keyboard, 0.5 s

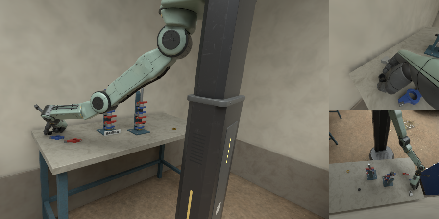R -676 445 1100, -58 79 20, 33 0 94, 20, tips 19 29 149, 20 84 151, 8 53 89, -13 48 80. Base. Camera 1205, 2 21 98, 100 -9 0

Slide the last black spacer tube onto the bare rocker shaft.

> x14 thumb 0 5 -1 index 1 -6 -1
